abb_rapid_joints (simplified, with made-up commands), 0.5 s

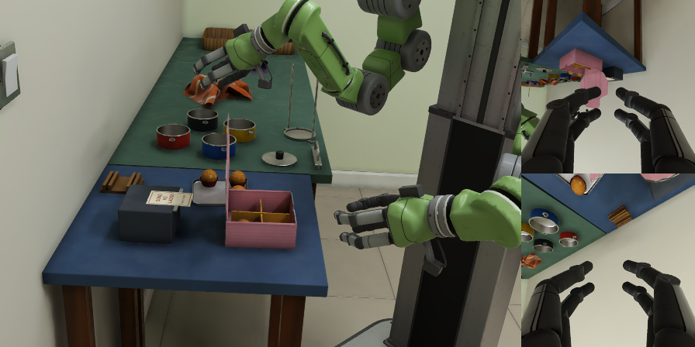R joints -3 -33 83 85 -3 -135 15, 445 -369 298, 24 -76 -61, 97 22 12, 42, tips 18 -29 147, 18 29 146, -18 30 147, -18 -29 147. L joints 20 2 42 68 123 -140 -111, 534 128 191, 14 -90 -42, 99 16 0, 20, tips 18 18 147, 18 -18 147, -18 -18 147, -18 18 147. Torso joints 699. Base. Camera 1209 648 652, -61 -67 -42, -75 65 5
T_ROB_R: MoveAbsJ [-3.5,-33.1,82.6,85.2,-2.8,-135.4,15.0], v10, fine, tool0;
T_ROB_R: g_MoveTo 42.4;
T_ROB_R: Set_thumb [18.4,-29.1,146.6];
T_ROB_R: Set_index [18.4,29.4,146.2];
T_ROB_R: Set_middle [-18.4,29.5,146.6];
T_ROB_R: Set_ring [-18.4,-29.5,146.6];
T_ROB_L: MoveAbsJ [20.4,1.6,41.9,67.9,123.4,-139.5,-110.8], v10, fine, tool0;
T_ROB_L: g_MoveTo 20.2;
T_ROB_L: Set_thumb [18.4,18.0,146.5];
T_ROB_L: Set_index [18.4,-18.2,146.9];
T_ROB_L: Set_middle [-18.4,-18.2,146.7];
T_ROB_L: Set_ring [-18.4,17.7,146.5];
Set_torso [699.1];
Set_base [0.0,0.0,0.0];

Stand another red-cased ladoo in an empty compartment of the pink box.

T_ROB_R: MoveAbsJ [16.4,-27.9,86.0,68.3,23.1,-137.5,39.2], v200, fine, tool0;
T_ROB_R: g_MoveTo 42.6;
T_ROB_R: Set_thumb [18.4,-28.3,146.6];
T_ROB_R: Set_index [18.4,29.2,146.2];
T_ROB_R: Set_middle [-18.4,30.3,146.6];
T_ROB_R: Set_ring [-18.4,-29.5,146.5];
T_ROB_L: MoveAbsJ [20.4,1.6,42.0,67.9,123.5,-139.6,-110.8], v10, fine, tool0;
T_ROB_L: g_MoveTo 19.9;
T_ROB_L: Set_index [18.4,-18.6,147.1];
T_ROB_L: Set_middle [-18.4,-18.1,146.8];
T_ROB_L: Set_ring [-18.4,17.9,146.6];
Set_base [0.0,-0.1,0.0];
